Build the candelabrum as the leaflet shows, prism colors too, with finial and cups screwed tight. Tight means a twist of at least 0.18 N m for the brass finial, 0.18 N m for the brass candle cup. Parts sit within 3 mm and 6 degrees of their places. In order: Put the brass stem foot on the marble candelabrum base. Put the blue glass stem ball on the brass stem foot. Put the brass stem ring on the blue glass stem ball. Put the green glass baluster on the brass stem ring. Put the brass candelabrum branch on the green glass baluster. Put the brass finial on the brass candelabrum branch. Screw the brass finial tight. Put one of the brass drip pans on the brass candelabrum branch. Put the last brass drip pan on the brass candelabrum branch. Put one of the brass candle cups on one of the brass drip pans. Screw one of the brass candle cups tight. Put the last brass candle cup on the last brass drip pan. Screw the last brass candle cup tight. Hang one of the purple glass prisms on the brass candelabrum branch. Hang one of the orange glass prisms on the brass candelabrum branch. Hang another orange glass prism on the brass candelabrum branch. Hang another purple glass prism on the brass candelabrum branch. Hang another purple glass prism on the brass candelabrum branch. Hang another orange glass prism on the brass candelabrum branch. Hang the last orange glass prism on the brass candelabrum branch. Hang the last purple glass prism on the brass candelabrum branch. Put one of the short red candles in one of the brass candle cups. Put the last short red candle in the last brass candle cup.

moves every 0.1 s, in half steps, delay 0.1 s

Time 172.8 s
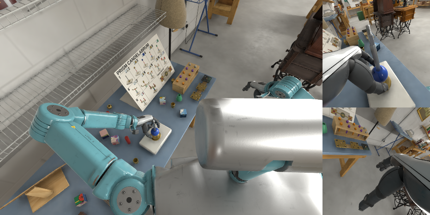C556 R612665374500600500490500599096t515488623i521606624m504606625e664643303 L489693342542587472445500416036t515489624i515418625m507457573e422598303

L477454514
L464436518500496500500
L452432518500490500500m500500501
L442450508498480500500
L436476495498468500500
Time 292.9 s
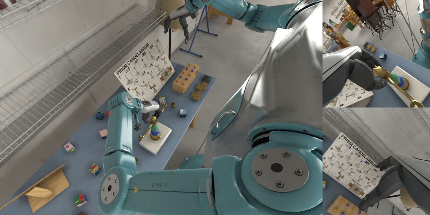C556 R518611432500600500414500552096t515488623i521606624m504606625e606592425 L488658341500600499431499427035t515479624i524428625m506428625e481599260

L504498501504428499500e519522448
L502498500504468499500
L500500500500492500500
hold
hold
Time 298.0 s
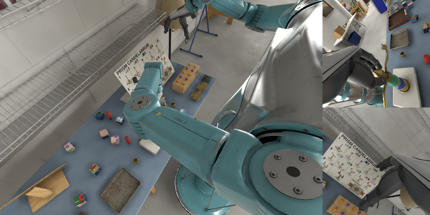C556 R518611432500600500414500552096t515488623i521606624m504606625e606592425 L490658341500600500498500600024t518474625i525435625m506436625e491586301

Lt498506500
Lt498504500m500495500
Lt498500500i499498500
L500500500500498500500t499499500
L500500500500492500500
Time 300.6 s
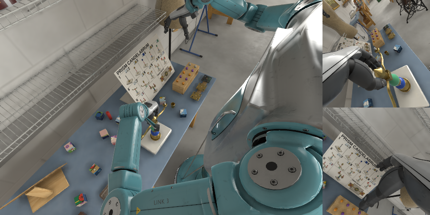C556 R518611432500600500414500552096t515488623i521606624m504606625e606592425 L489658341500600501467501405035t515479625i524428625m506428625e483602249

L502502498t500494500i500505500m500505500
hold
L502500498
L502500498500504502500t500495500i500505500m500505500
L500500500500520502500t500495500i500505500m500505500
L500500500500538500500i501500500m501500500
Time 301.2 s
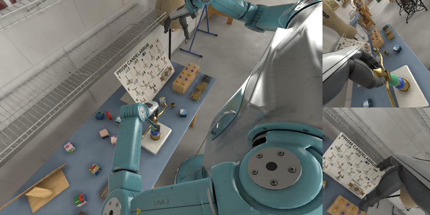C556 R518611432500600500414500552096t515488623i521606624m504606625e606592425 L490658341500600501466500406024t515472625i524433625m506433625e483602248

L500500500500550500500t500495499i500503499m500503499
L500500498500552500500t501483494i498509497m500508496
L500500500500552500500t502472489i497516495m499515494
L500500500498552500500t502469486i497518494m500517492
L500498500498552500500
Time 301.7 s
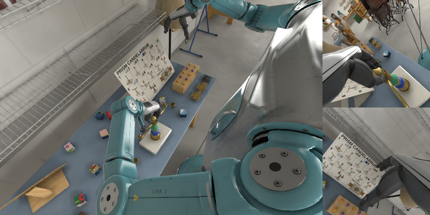C556 R518611433500600500414500552096t515488623i521606624m504606625e606592425 L489658341500600501432500427019t518469624i524434625m506435625e481599256

L502498500500550500500t499470487m500516493
L502498498500552500500t497470487
L502498498500550500500
L502498498500538502500
L502498498500526502500
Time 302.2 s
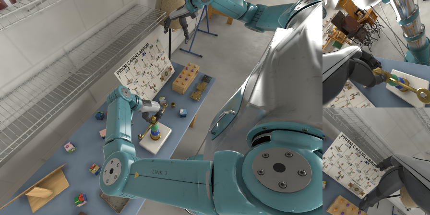C556 R518611433500600500414500552096t515488623i521606624m504606625e606592425 L489658341500600501406501465017t521468624i523435625m505436625e481597269

L500498498500520500500t495470487
L500498498500518500500
L502498498498518502500
L502498498498518502500t493470487m501514494
L500498498500518500500
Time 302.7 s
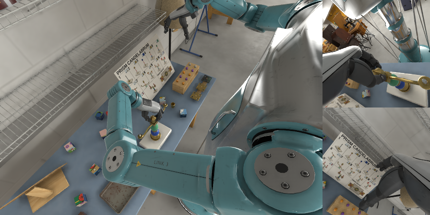C556 R518611433500600500414500552096t515488623i521606624m504606625e606592425 L489658341500600501401500483017t521469624i523436625m505436625e482596274

L500500498500518500500
L501500496500518500500
L500500498500518502500t492470486
L502500498500518502500
L500500498500496500500
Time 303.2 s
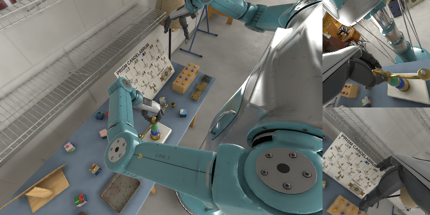C556 R518611433500600500414500552096t515488623i521606624m504606625e606592425 L489658342500600501400500498018t520469624i523436625m506436625e482595279

Lt491469486i499515495
hold
L500500500
hold
L500500500500504500500
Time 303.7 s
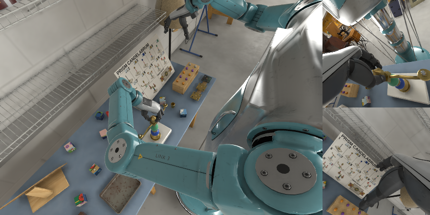C556 R518611433500600500414500552096t515488623i521606624m504606625e606592425 L489658341500600501400500496018t519469624i525437625m506436625e482595278

L500500500500512500500t491469486i497513495
L500500500500520500500
L500500500500524500500
L502500500500524500500
L502500498500524502500
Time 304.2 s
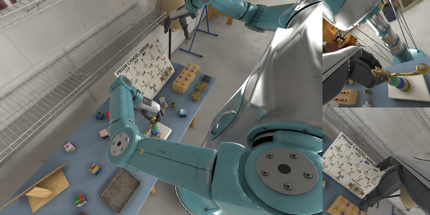C556 R518611433500600500414500552096t515488623i521606624m504606625e606592425 L489658342501600501400501509018t516469624i525436625m506436625e483594282

L502500498500522502500
L500500498500514500500
hold
hold
hold
hold
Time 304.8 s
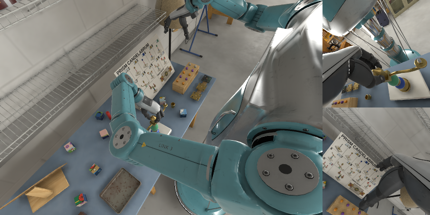C556 R518611433500600500414500552096t515488623i522605624m505606625e606592425 L489658342501600501402501520018t516469624i525436625m506436625e484593285

Ri501500500m501500500
Ri502500500m502500500
hold
hold
Ri501500500
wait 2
R511522494t500503501i500494501m500497500 Lt495479492i498511497m500511496
R524550488t500508501i500488501m500491500 Lt498494498i499503499m500503499
R538574482t500511501i500486501m500488500 Lt500501500i500499500m500499500
R544588479t500512500i500495500m500488500 L500498498t500501500i500499500
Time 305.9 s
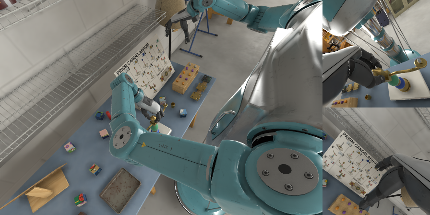C556 R521616431500600500414500551095t515491624i524599625m506603625e610593424 L489658342501600501402501520019t516469624i525435625m506436625e484593285

R546596477t500504500i500496500m500495500 Lt500501500i500498500m500498500
R548598478t500504500m501496500 L500496500t500501500i500497500m500498500
R548600478t500506501i500496500m500497500 L500474500t499507500i500494500m500494500
R548600478t500503500i500499500m500498500 L500450498t499511499i500492500m501490499
R548600478t500505500i500498500m500498500 L493436491500492500500t499509500i499495500m501493500
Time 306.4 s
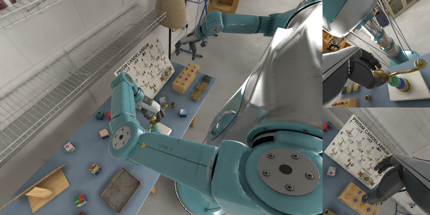C556 R533641426500600500414500551073t515502625i524590626m506591625e627596418 L489656341501600501402501521027t516473624i525431625m506432625e484593285

R549598476t500499500i500501500m501500500 L487434480500482500500t499504500i499497500m501497500
R547598475m501500500 L481442470500472500500e467480442
R547600475 L475450465500466500500m500501500
R548600478 L472456461498464498500
R548598478m499500500 L471460457498464498500
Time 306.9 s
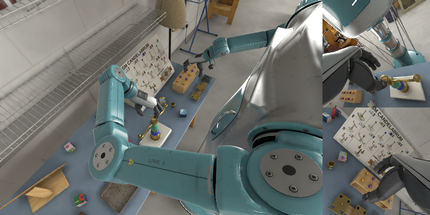C556 R545667420500600500414500551072t515504625i524590626m507590625e638601409 L486640336499600501400499503041t515481624i524426625m507425625e476588272

R546596479500502500500 L466464450500462500500
R540594480 L463466445500462500500
R527578486 L464474447500464500500
R514558492 L469482454500464498500
R505530497 L472486459500464498500
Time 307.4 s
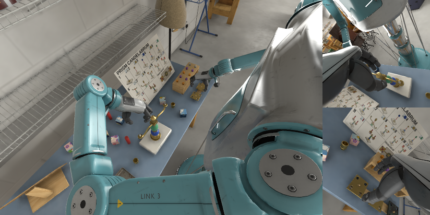C556 R556691415500600500415500552072t515504625i524590626m506590625e641609397 L477631323499600501405500469040t515481624i524426625m507425625e473585252

L472488459498464500500
R500500500 L471490457498464500500
L469492454500464500500
L467492454500462500500e511480435
L466494452500462500500
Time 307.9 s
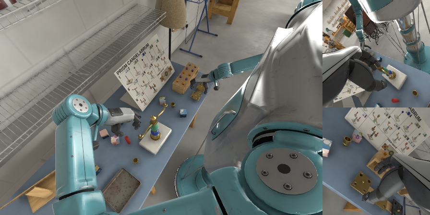C556 R557695415500600500415500552072t515504625i524590626m506590625e641611395 L470628311500600500420500440040t515481624i524426625m507425625e475583235

L466494452500464500500
L468494452500464500500
L469494454500464500500
L471494457500464500500
L472496459500464500500
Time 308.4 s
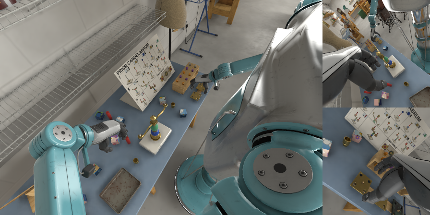C556 R557695415500600500415500552072t515504625i524590626m506590625e641611395 L461626299499600500445500417040t515481624i524426625m507425625e480577219

L474496461500464500500
L472496459500466500500
L469496454500470500500
L469496454500478500500
L474498461500486500500
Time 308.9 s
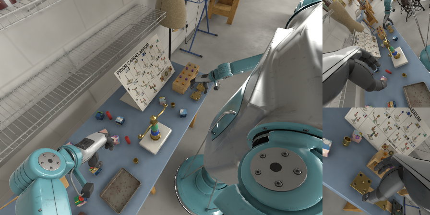C556 R557695415500600500415500552072t515504625i524590626m506590625e641611395 L454625287500600500473500404040t515481624i524426625m507425625e486572208

L484500477500492500500
hold
hold
hold
R494518499
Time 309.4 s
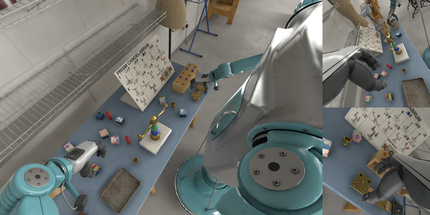C556 R557695415500600500415500552072t515504625i524590626m506590625e641611395 L450625282500600500480500402040t515481624i524426625m507425625e488570205

R489536496
R487548494 L500500500
R490548496
R494544497
R498534500
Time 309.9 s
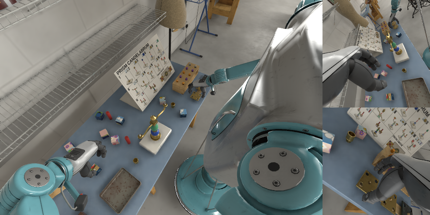C556 R554705414500600500415500552072t515504625i524590626m506590625e635616392 L450625282500600500480500402040t515481624i524426625m507425625e488570205

R500520498
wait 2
R500500500
hold
Rt500503500i500496500m500495500
hold
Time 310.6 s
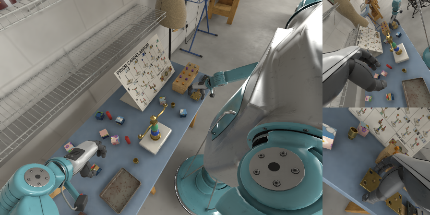C556 R554709413500600500415500552072t515504625i524590626m506590625e633618390 L450625282500600500480500402040t515481624i524426625m507425625e488570205

Ri500496500m500495500
Rt500503500i500496500m500495500
Ri500496500m500495500
Rt500503500i500496500m500495500
Rt500503500i500496500m501500500
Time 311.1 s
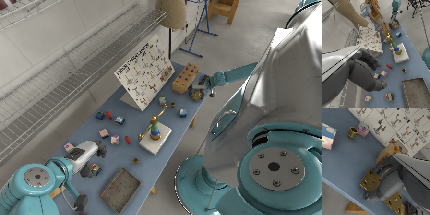C556 R554709413500600500415500552060t515508625i524583626m506582625e633618390 L450625282500600500480500402040t515481624i524426625m507425625e488570205

Rt500503500i500495500m500501500
Rt500503500i500495500
Rt500503500i500501500
Ri500498500m500497500
Rt501512499i499494499m500493499
Rt501521497i499488498m500489497
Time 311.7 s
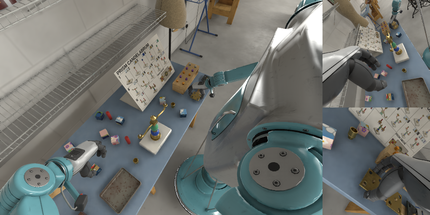C556 R554709413500600500415500552057t515510625i524581626m506582625e633618390 L450625282500600500480500402040t515481624i524426625m507425625e488570205

Rt502523496i499487498m500489497
Rt501524496i499485498m500487497
hold
R498486500
R498462500e514480523
R484438497500494500500e516470539
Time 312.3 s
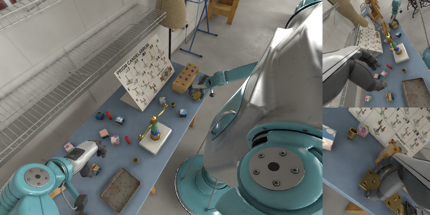C556 R554707413500600500415500552052t515512625i524579625m507579625e633618390 L450625282500600500480500402040t515481624i524426625m507425625e488570205

R463424490500482500500e502468551
R442418484498472500500
R432416480498468500500
R430416480500468500500
R430416480500468500500
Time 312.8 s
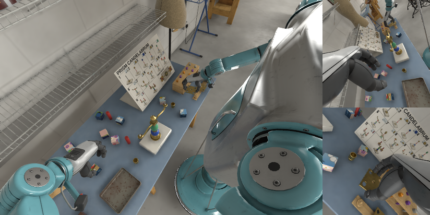C556 R542687410500600500406500534052t515512625i524579625m507579625e632610403 L450625282500600500480500402040t515481624i524426625m507425625e488570205

R429416478498468500500
R427418475498468500500
R426424471500468500500t502525496i499487498m499489498
R425428465500466500500
R422434456498466500500
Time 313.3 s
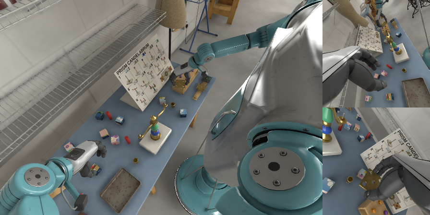C556 R523666403500600500400500506052t515512625i524579625m506579625e619605414 L450625282500600500480500402040t515481624i524426625m507425625e488570205

R419440450498466500500
R418448444500466500500
R419456438500466502500
R420464432500468502500
R421472428500468500500
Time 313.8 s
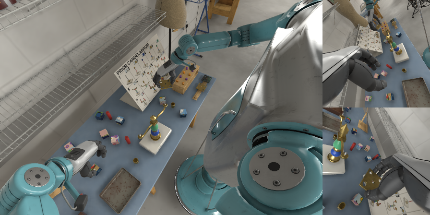C556 R502652388500600500403500475052t515512625i524579625m506579625e597605415 L450625282500600500480500402040t515481624i524426625m507425625e488570205

R424478424500468500500
R426480421500468500500
R431482415500466502500
R434484412500466502500
R440488409500468500500
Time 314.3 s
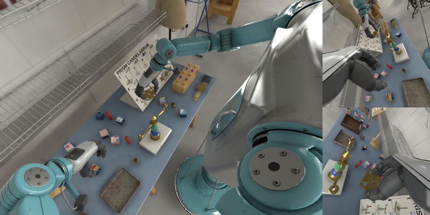C556 R483647367500600500415500447052t515512625i524579625m506579625e572604406 L450625282500600500480500402040t515481624i524426625m507425625e488570205

R447490406500470500500
R456492399500470502500
R463494396500470502500
R469498395500470500500
R474504400498470500500e442466437
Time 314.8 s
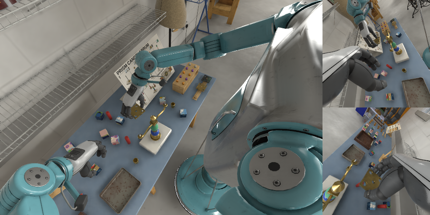C556 R471645341500600500434500425052t515512625i524579625m506579625e552600389 L450625282500600500480500402040t515481624i524426625m507425625e488570205

R481516420500476502500e453464454
R488528453500488502500e469478466
R493528479e487492480
R497516493e495498493
hold
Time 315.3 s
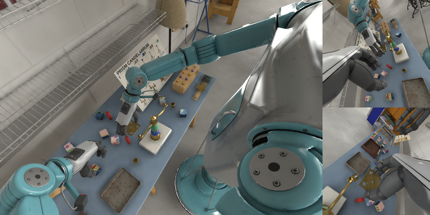C556 R467651326500600500445500417052t515512625i524579625m506579625e542594377 L450625282500600500480500402040t515481624i524426625m507425625e488570205

hold
R502498500500498500500
hold
R500498500500500500500
R502500498
R518504487500498500500e504498513
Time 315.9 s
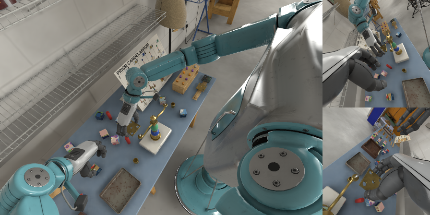C556 R467651326500600500445500416052t515512625i524579625m506579625e542593377 L450625282500600500480500402040t515481624i524426625m507425625e488570205

R537508474500496500500e506496525
R539512472500496500500e506494525
R532516477500496500500e506502513
R518518487e506508503
R507520493e505510495
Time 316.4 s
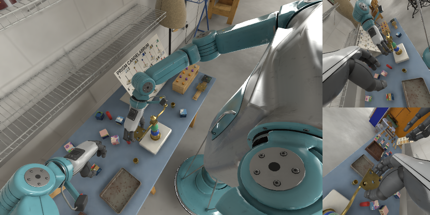C556 R474653321500600500447500415052t515512625i524579625m506579625e544593382 L450625282500600500480500402040t515481624i524426625m507425625e488570205

R502514498e501506494
R500506500
hold
hold
hold
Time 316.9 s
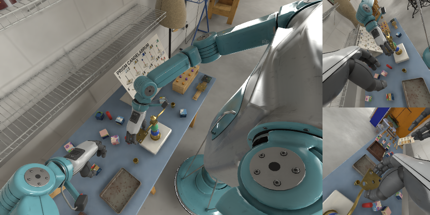C556 R475656320500600500448500415052t515512625i524579625m506579625e544595381 L450625282500600500480500402040t515481624i524426625m507425625e488570205

R500502500t503525495
R500506498500498500500
R500508498
R500506500
R500506500
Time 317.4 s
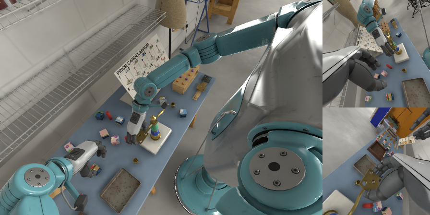C556 R476658320500600500448500414052t516512624i524579625m506579625e544595380 L450625282500600500480500402040t515481624i524426625m507425625e488570205

hold
R500504500
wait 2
R498504502
hold
R498502500t500525496
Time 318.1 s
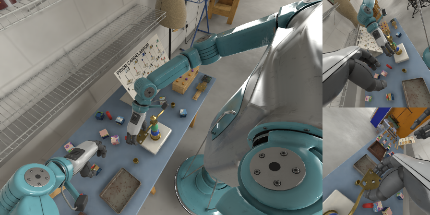C556 R475658320500600500448500414052t516512624i524579625m506579625e544595380 L450625282500600500480500402040t515481624i524426625m507425625e488570205

R498502498
R501502496
R503502496
R504502499
R504504501
R502504502
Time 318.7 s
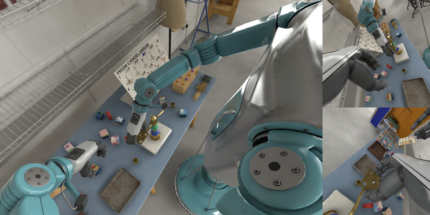C556 R476658320500600500448500414052t515511624i524579625m506579625e544595380 L450625282500600500480500402040t515481624i524426625m507425625e488570205

R499502504
R497502504
hold
R498502500
hold
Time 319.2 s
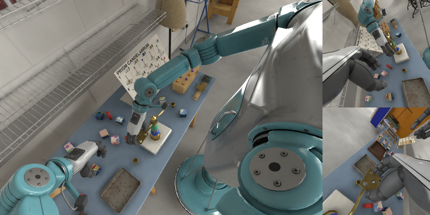C556 R475658320500600500448500414053t515511624i524579625m506579625e544595380 L450625282500600500480500402040t515481624i524426625m507425625e488570205

hold
R500502498
R502502500
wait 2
R500504502
hold
R498502502
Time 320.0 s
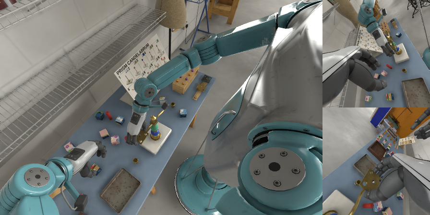C556 R476658320500600500448500414052t515511624i524579625m506579625e544596380 L450625282500600500480500402040t515481624i524426625m507425625e488570205

hold
R500502500
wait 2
R498502502
R495502503
R496502501
R498502498
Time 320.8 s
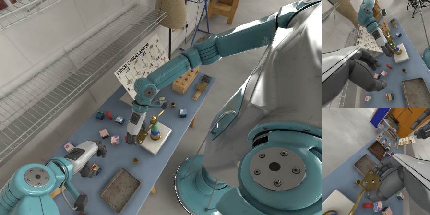C556 R475658320500600500448500414053t515511624i524579625m506579625e544595379 L450625282500600500480500402040t515481624i524426625m507425625e488570205

R501502496
R503502496
R504502499
R504502501
R502504502
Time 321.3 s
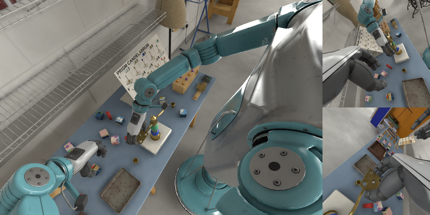C556 R476658320500600500448500414052t515511624i524579625m506579625e545596380 L450625282500600500480500402040t515481624i524426625m507425625e488570205

R499504504
R497502504
R496502501
hold
R498502500
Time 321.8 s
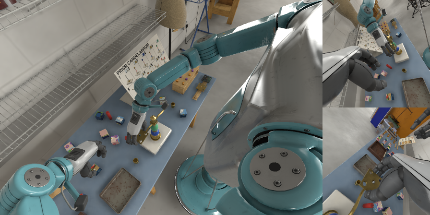C556 R475658320500600500449500414053t515511624i524579625m506579625e544596379 L450625282500600500480500402040t515481624i524426625m507425625e488570205

R500502498
hold
R502502500
hold
hold
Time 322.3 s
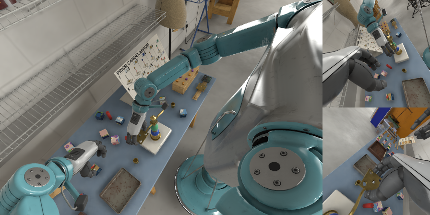C556 R476658320500600500448500414053t515511624i524579625m506579625e544596380 L450625282500600500480500402040t515481624i524426625m507425625e488570205

R500502502
Rt503525496m501489497
R498502502
hold
R500502500
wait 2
R500502502
hold
R498502500
hold
R500502498
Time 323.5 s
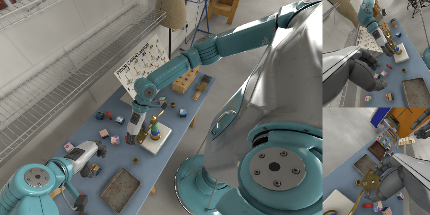C556 R475658320500600500449500414053t516511624i524579625m507579625e544596379 L450625282500600500480500402040t515481624i524426625m507425625e488570205

R502502498
hold
R502502500
R502502502
hold
R500502502
R498502502
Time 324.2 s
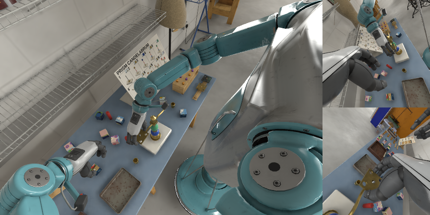C556 R476658320500600500449500414053t516511624i524579625m507579625e545596380 L450625282500600500480500402040t515481624i524426625m507425625e488570205

R498502500
hold
R500502498
hold
R502502500
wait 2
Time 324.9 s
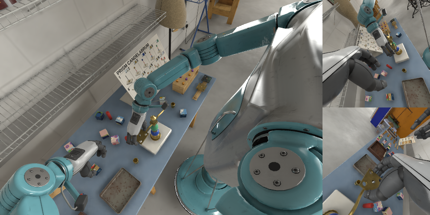C556 R476658320500600500448500414053t516511624i524579625m507579625e545596380 L450625282500600500480500402040t515481624i524426625m507425625e488570205

R500502502
hold
hold
R500502500
hold
hold
R502500500
R502500502
R502500502
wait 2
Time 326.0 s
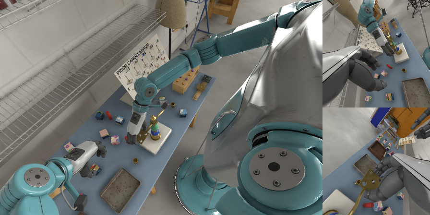C556 R476659321500600500448500414053t516511624i524579625m507579625e545596380 L450625282500600500480500402040t515481624i524426625m507425625e488570205

R500500500
R500502500
R500504500
R500504500
Rt503526496m499489498
hold
